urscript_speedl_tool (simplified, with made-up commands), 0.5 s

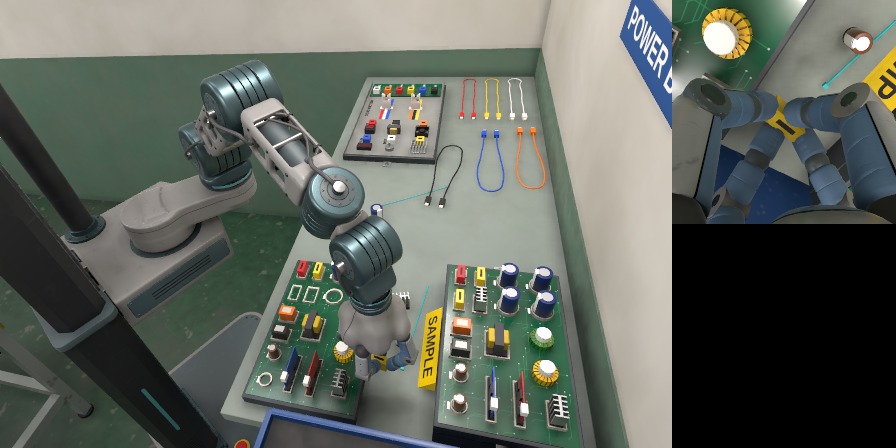R -7 654 370, 1 100 0, 91 -1 -42, 23, tips 0 -19 157, 13 0 155, 0 23 158, -13 0 154. Base. Camera 1531, -8 68 73, 99 12 0

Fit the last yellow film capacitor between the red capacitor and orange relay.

speedl(in_tool([0.080, -0.198, -0.040, 0.00, -0.01, 1.25]), a=5)
rq_move(241)
set_thumb([0.000, 0.000, 0.000])
set_index([0.000, 0.000, 0.000])
set_middle([0.000, 0.000, 0.000])
set_ring([0.000, 0.000, 0.000])
set_base([0.000, 0.000, 0.000])
